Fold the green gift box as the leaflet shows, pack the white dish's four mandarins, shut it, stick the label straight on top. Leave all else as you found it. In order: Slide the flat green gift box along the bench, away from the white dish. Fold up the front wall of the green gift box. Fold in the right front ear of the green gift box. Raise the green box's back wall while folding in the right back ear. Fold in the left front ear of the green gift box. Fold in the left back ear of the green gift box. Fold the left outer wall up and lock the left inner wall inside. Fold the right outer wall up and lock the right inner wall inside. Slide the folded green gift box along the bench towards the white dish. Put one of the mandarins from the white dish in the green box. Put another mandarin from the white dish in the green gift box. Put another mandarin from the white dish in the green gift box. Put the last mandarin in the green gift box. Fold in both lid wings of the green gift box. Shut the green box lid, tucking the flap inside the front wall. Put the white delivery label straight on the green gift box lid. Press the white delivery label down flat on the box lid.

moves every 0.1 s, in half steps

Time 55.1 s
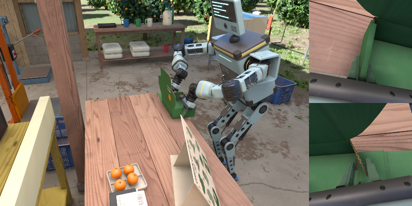C529 R523702632450584478461501592028e552632719 L544707573460591490474500597009e602630516

R509500484511528476504
R517500472509520475500
R524500460508512473506e488492438
R523500448506506479500e490494435
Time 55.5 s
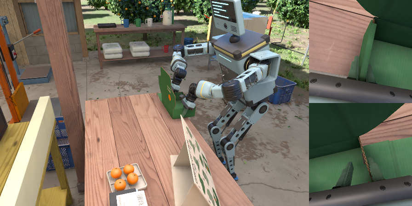C529 R527702625464593490474500597038e549631707 L544707573460591489474500597009e602630516

R519502442504502488508e494500437
R507504438502500496500
R489502440499498503503
R469502449496498512500
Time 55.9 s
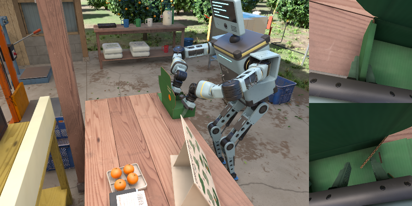C529 R526702613465593491474500597050e548632694 L544707573460591490474500597009e602630516

R455500461493500519500
R468500478
R488498493499500506500
R500478500
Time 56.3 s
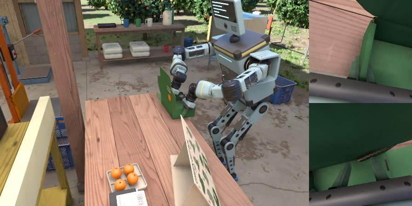C529 R522701608458590489474500597050e549633689 L543707573460591489473500596009e602630516

R504458502e496472508
R508446504e495464511
R509448511499500498487e496470519
R508462545492498488500e497480564
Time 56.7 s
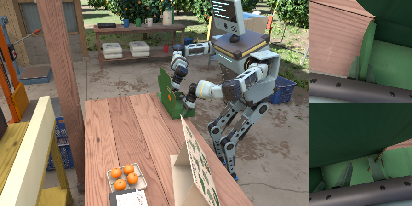C529 R524690610459590488474501597037e548627692 L543707573460591490474500597009e602630516

R508480581485494481483e504492615
R508492603480494477500e517500638 L499508498498500501500
R512498605481494474488
R514504604481494474500
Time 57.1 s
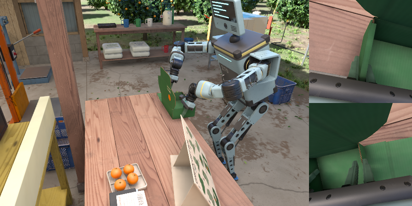C529 R526688632475593473472519594012e551626718 L543707573460591489474500597009e602630516

R515510603482494476487
R516514604482494476500
R517516602481494474500
R518524596480494473500
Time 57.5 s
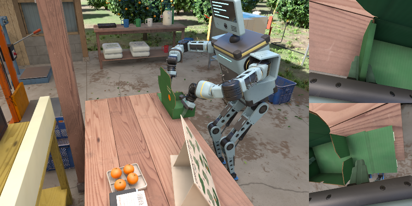C529 R530690654493591459473538588000e564628743 L543707573460591490474500597009e602630516

R520534592478492471500e559506571
R520544588480492473500
R519550586481494474500
R516556585488494482500
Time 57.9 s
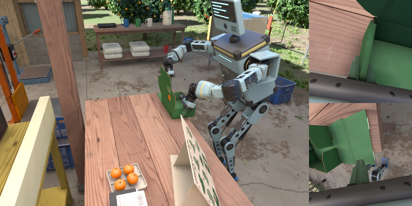C529 R534700673512583446478555580000e576631756 L543707573460591490474500597009e602630516

R509560578493496490500
R505566547
R503566512
R506550477
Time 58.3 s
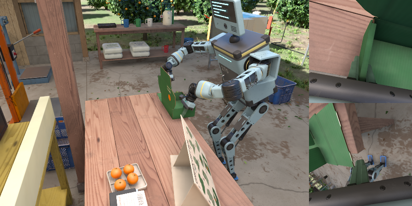C529 R535713681515582445479557579000e580635758 L543707573460591489474500597009e602630516

R508526458
R507482460e486494490
R496444469e492476498
R477426458497500507500e484476491
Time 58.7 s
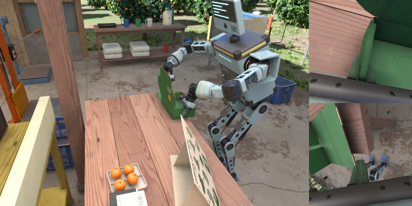C529 R535708674514582445479557580000e577635756 L543707572460591489473500596009e602630515

R457430439497500514500 L499508506
R443440432499500520500
R435446431498500526516
R437442431498502530500
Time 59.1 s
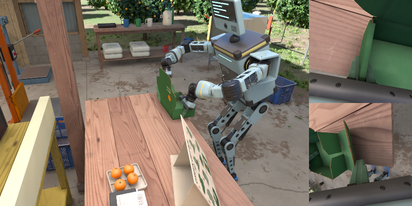C529 R523695660501583444470554579000e571632751 L543707572461591488471501596009e602630516

R448438429502502532540
R474442421503504534540
R500452409503504534540e468478463
R517474400505504530540e460486447
